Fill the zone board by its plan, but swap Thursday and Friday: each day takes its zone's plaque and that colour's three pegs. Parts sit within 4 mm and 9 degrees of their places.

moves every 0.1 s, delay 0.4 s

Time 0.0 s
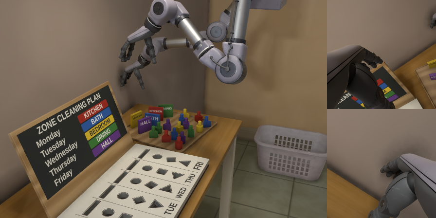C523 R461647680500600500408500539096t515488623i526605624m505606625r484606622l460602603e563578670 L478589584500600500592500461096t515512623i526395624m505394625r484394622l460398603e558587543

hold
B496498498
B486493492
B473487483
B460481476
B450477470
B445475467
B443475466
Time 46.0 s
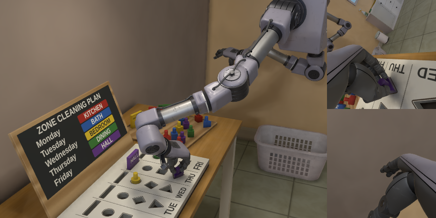C523 R586635745481573565431443544096t515488623i526605624m505606625r484606622l460602603e692627684 L514671521497593537413516453011t515468624i522441625m505442626r489460566l473463559e557592521

Lt502484496i500504498
L499498500498500500500t501486496i500506498r500500497l500500497
L500496500496500500500m500508497r500500497
L500495501493499500500m500509496r500500497l500500498
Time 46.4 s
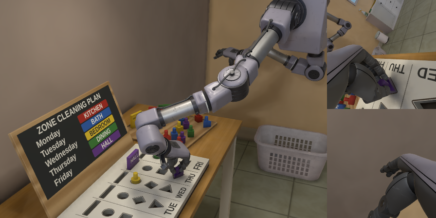C523 R586635745481573565431443544096t515488623i526605624m505606625r484606622l460602603e692627684 L514671521497593536413516453010t515468624i521443625m505443625r489460566l473463559e557592521

L500494503490499500500r500500497l500500498
L500494506488499500500
L500494507486498500500t501485495i499507497r500499497l500499498
L500495508485498500500t501487496i500506498l500499498
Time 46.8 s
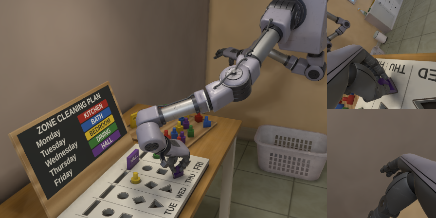C523 R586635745481573565431443544096t515488623i526605624m505606625r484606622l460602603e692627684 L514671521497594533413514452008t515466624i521443625m505442626r489460562l473463556e558591519

L500496509485498500500m500508496r500499498l500499498
L500497510486498500500r500499499l500499498
L500498508487498500500
L500499506489499500500
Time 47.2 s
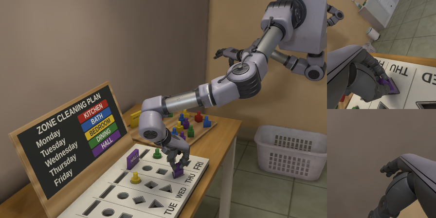C523 R586635745481573565431443544096t515488623i526605624m505606625r484606622l460602603e692627684 L514668522497599514414505449008t515466624i521443625m505443626r488460558l473462554e563586512

L500500504492499500500r500499499l500499499
L500500502
hold
hold
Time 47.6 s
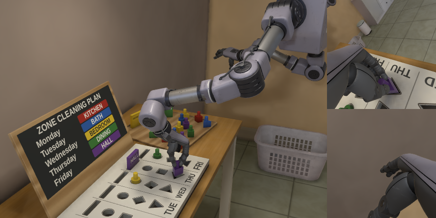C523 R586635745481573565431443544096t515488623i526605624m505606625r484606622l460602603e692627684 L514667525497600494416494447008t515466624i521443625m505443626r488458557l472461552e564584510

hold
hold
L499502498503502498500
L499504497505503497500
L499505499505502497500
